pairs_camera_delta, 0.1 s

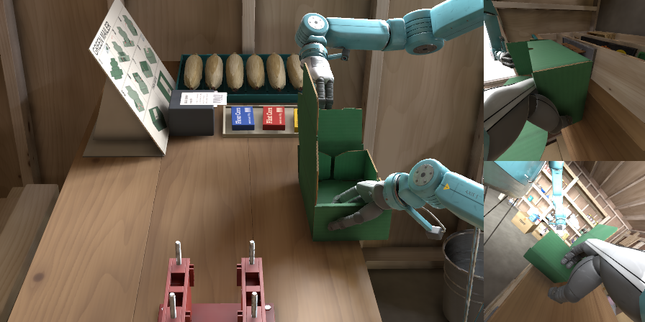R 179 -101 1556, -3 99 10, 4 11 -99, 55, tips 15 12 124, 21 81 125, 4 83 125. L 174 118 1307, -78 59 21, 8 43 -90, 4, tips 11 -37 123, 19 -55 124, 5 -56 122. Base. Camera 772, 0 -88 -48

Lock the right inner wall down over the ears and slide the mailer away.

R: position x=-5 y=+12 z=-33 rotation rx=+9.2 ry=-0.4 rz=+1.3 grip=+6 thumb thumb_x=+0 thumb_y=-2 thumb_z=+0 index index_x=+0 index_y=+3 index_z=+0 middle middle_x=+0 middle_y=+5 middle_z=+0 | L: position x=+0 y=+6 z=+3 rotation rx=-0.2 ry=+0.1 rz=+0.1 grip=-4 thumb thumb_x=+5 thumb_y=-20 thumb_z=-8 index index_x=+1 index_y=+16 index_z=-7 middle middle_x=+0 middle_y=+2 middle_z=-1 | base forward=+0 left=+0 turn_left=+0.0
